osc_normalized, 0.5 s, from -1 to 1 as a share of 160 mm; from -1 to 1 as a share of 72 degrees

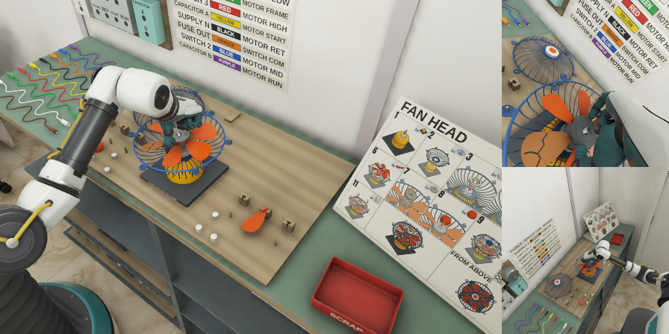R 499 -386 140, 0 0 -100, 98 18 0, 27, tips 16 18 107, 16 76 108, 6 44 68, -10 40 60, -21 40 55. Base. Camera 18 -861 731, 60 35 -72, 52 -85 1

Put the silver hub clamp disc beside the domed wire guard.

[-0.001, 0.001, 0.030, 0.000, 0.000, 0.000, 0.76, 0.000, 0.000, 0.000, 0.000, 0.000, 0.000, 0.006, 0.000, -0.020, 0.001, 0.005, -0.015, -0.003, 0.008, -0.014, 0.000, 0.000, 0.000]
